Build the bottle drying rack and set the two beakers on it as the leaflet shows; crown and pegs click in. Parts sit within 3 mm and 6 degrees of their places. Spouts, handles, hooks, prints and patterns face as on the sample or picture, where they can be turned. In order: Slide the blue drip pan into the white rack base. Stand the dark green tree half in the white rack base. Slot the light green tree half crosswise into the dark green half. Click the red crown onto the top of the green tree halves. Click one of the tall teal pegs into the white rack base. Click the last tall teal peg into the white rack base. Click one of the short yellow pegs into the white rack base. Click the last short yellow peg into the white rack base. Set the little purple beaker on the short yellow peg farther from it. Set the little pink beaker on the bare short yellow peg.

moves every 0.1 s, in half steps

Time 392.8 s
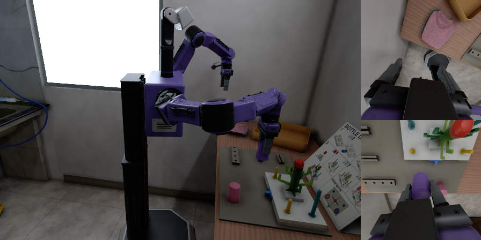C521 R588614458500600501506501400047e524557403 L574590631500600500504500400094e517508575

R540504323498456501500e450542468
R546510326497460499500
R548520340497468499500
R546532358497476499500
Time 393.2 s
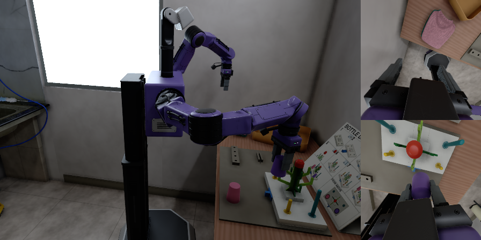C521 R595615432500600501528501404047e518562399 L574590631500600500504500400094e517508575

R536544388497484499500
R527554418497490499500
R516550451
R509542473
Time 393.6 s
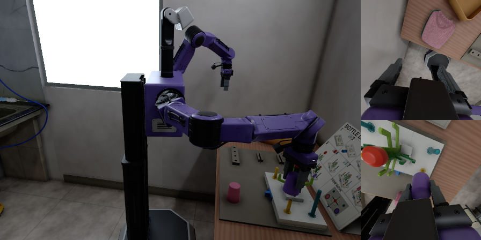C521 R600622417500600501535501406047e518564399 L574590631500600500504500400094e517508575

hold
R501514497
hold
R500502500
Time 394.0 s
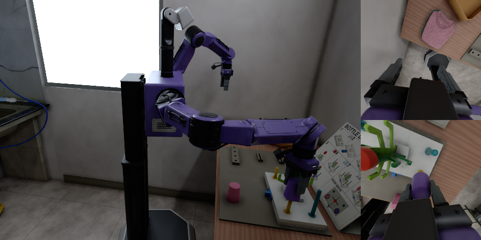C521 R600625416500600500535500406047e518565399 L574590631500600500504500400094e517508575

hold
hold
R500514500
R500530500
R500556500
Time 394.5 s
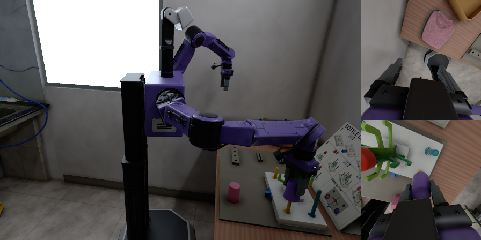C521 R600627416500600500535500406047e518565399 L574590631500600500504500400094e517508575

R500574500
R498578501
R498570501500500500500
R500550500e508516502
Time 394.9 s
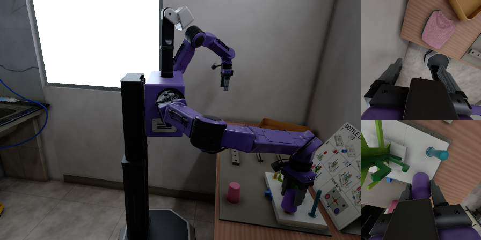C521 R600638416500600500535500406047e520567399 L574590631500600500504500400094e517508575

R500532500
R500516500
hold
hold
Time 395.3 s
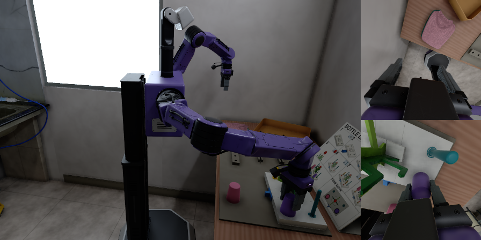C521 R600643416500600500535500406047e520569399 L574590631500600500504500400094e517508575

hold
R500500500500500500518
hold
hold
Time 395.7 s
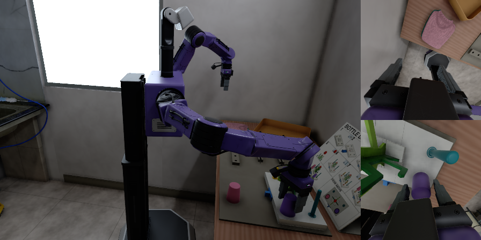C521 R600643416500600500535500406065e520569399 L574590631500600500504500400094e517508575

hold
R500498500
R500488500
R498474501
R493448504
R484428508500500500503
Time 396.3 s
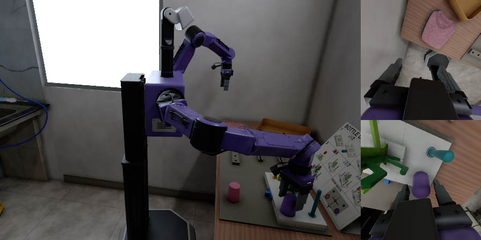C521 R600639416500600500535500406065e520568399 L574590631500600500504500400094e517508575

R463420520
R437426532500500500503
R405444548
R380460562
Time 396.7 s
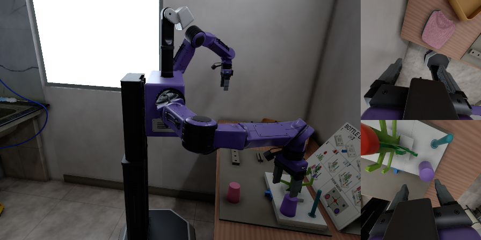C521 R592628420500600500535500406070e512567396 L574590631500600500504500400094e517508575

R361480572
R352496578
R359514573
R374530566501500502503
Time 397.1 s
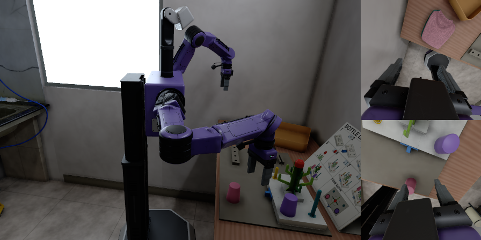C521 R570626431501600500535499406070e495574393 L574590631500600500504500400094e517508575

R402544552
R430552539
R458550523
R477540513
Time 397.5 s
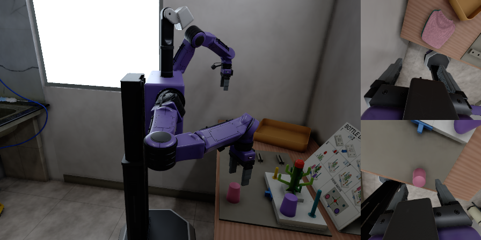C521 R557633438501600500535500406073e486579393 L574590631500600500504500400094e517508575

hold
R495512503
R498504501
hold
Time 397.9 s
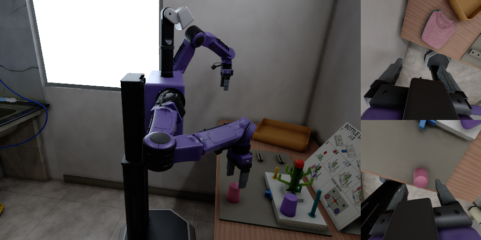C521 R556636438500600500535500406073e485580393 L574590631500600500504500400094e517508575

hold
R500514500500500500497
R500530500
R500554500
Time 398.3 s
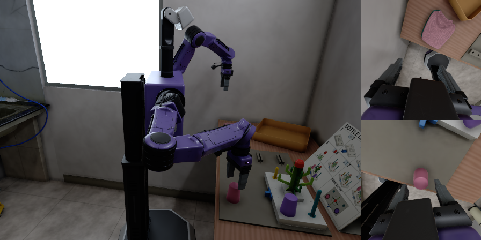C521 R556639439500600500535500406070e486580393 L574590631500600500504500400094e517508575

R500568500
R500564500
R497550499
R497530499
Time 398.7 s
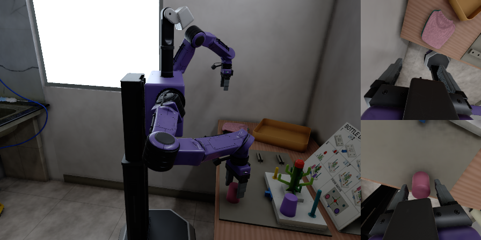C521 R556648438500600500535500406070e487579393 L574590631500600500504500400094e517508575

hold
R500506500
hold
hold
R500500500500498500473
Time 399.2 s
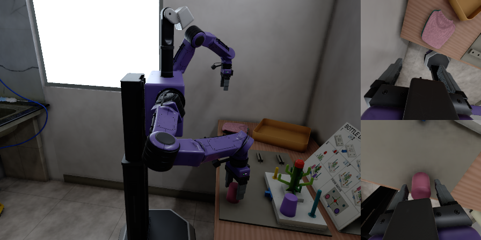C521 R556649438500600500535500406070e487579393 L574590631500600500504500400094e517508575

hold
hold
R500498500500500500500
hold
R500500500500500500495
R500500500
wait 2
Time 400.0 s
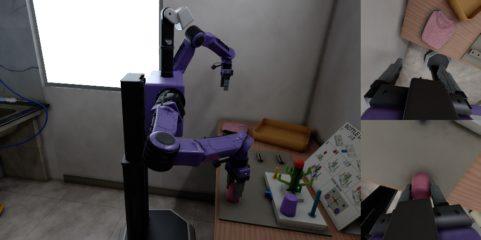C521 R556649438500600500536500407047e487579393 L574590631500600500504500400094e517508575

R500486500500502500500
R501470502
R506438506500508500500
R513410508500518500500
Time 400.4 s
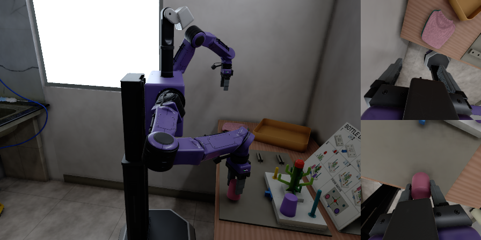C521 R557644439500600500534500406047e486580393 L574590631500600500504500400094e517508575

R529388515500532500500
R544382524500546500500
R566390536501556502500
R583406546501562502500
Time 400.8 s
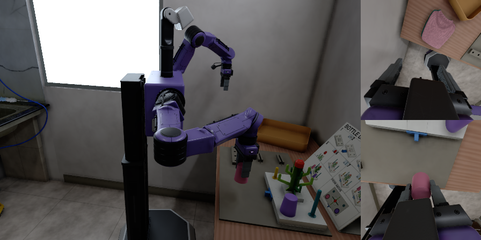C521 R564626442500600500510500400047e494575393 L574590631500600500504500400094e517508575

R605430558500568500500
R621450569500572500500e642428538
R637470578499578498500
R647486586502582499500
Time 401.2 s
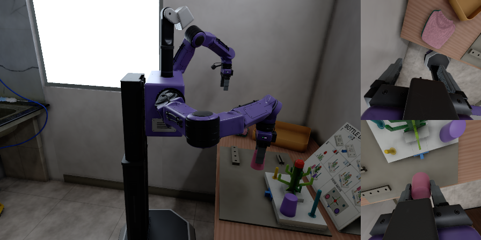C521 R583618453499600500470499404047e516564398 L574590631500600500504500400094e517508575

R647500586501576497500
R637512578501564497500e624466591
R614526564501546497500e598488580
R588536547501530497500
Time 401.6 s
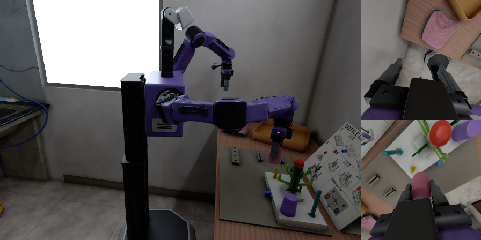C521 R603620465499600500440499420047e537557411 L574590631500600500504500400094e517508575

R556540530
R531536515
hold
R504514499
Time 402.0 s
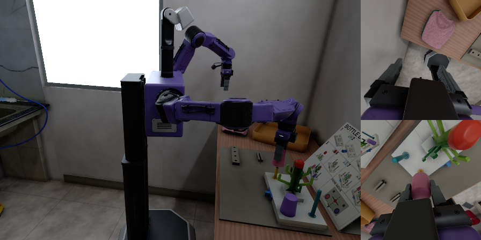C521 R609625468500600500437500422047e543558417 L574590631500600500504500400094e517508575

hold
hold
hold
hold
R500514500
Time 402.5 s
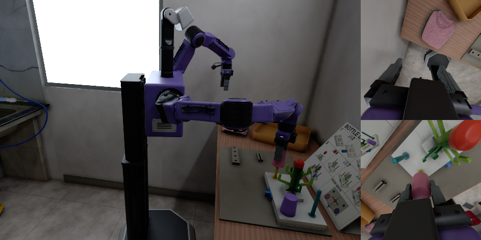C521 R609625468500600500437500422047e543558417 L574590631500600500504500400094e517508575

R500532500
R498558501
R498576501e507532500
R498578501e507536500
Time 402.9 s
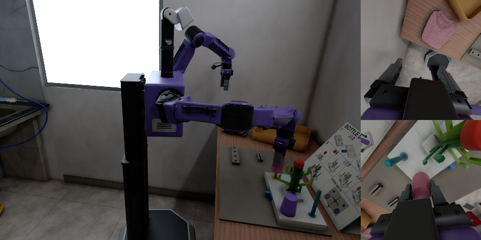C521 R609634468499600500437500422047e544561417 L574590631500600500504500400094e517508575

R500568500
R500550500
R500534500
hold
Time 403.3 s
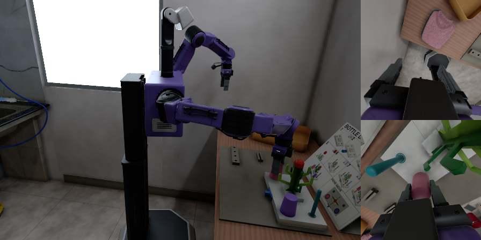C521 R609642468500600500437500422047e545565418 L574590631500600500504500400094e517508575

hold
hold
hold
R500500500500500500518
hold
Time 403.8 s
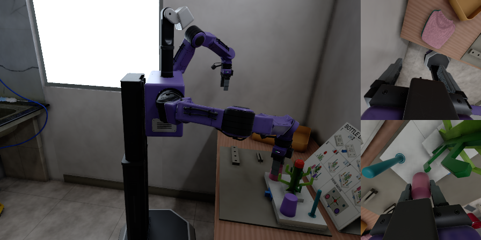C521 R609643468500600500437500422049e545565418 L574590631500600500504500400094e517508575

hold
hold
R500498500
R500486500
R500466500500500500504
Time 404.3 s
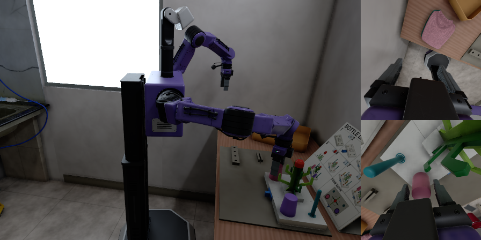C521 R609642468500600500437500422067e545565418 L574590631500600500504500400094e517508575

R497432499
R496398501500500500515e485462491
R489366502e479450490
R481348503500500500510e477446491
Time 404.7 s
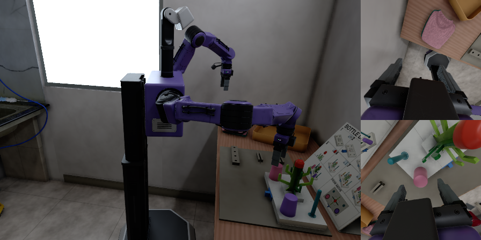C521 R608626468500600500437500422094e543560417 L574590631500600500504500400094e517508575

R467356505
R452376507
R434414509
R419450512
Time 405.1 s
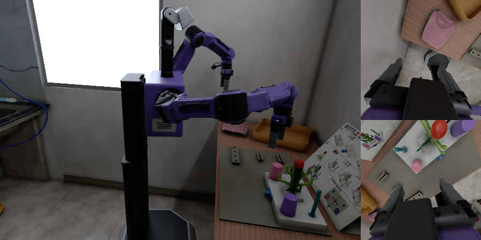C521 R600608469501600500437501422094e538552414 L574590631500600500504500400094e517508575

R412484515e459496467
R413508514e465510468
R433524511
R457528507
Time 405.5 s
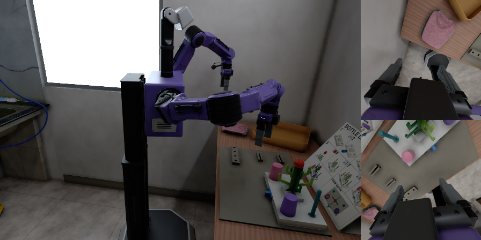C521 R588608471501600500437501422094e532552409 L574590631500600500504500400094e517508575

R479522504
hold
hold
hold
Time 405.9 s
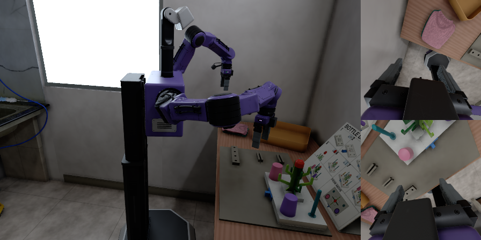C521 R587610471500600500437500422094e531553408 L574590631500600500504500400094e517508575

hold
hold
hold
hold
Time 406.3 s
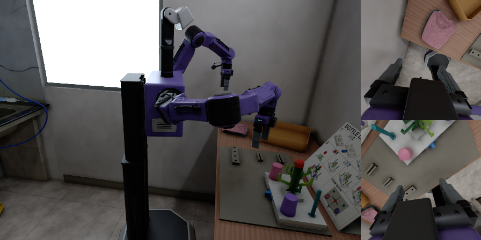C521 R586610471500600500437500422094e531553408 L574590631500600500504500400094e517508575

hold
hold
hold
hold
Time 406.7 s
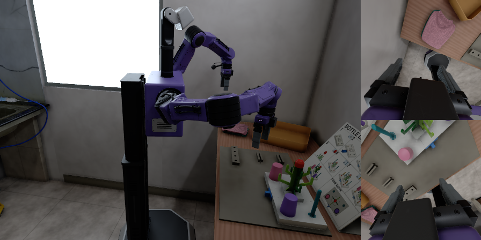C521 R586610471500600500437500422094e531553408 L574590631500600500504500400094e517508575

done
